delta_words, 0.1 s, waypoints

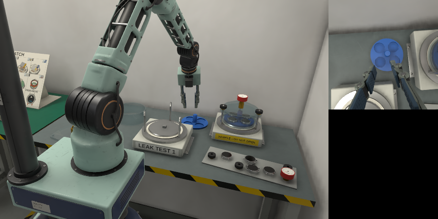R 133 462 1092, 13 95 29, 99 -9 -12, 39. Base. Camera 1437, 1 41 91, 100 -3 0

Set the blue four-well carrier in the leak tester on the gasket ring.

R right 4 down 13 away 11 tipaway 2 cw 4 tipleft 1 B500500500
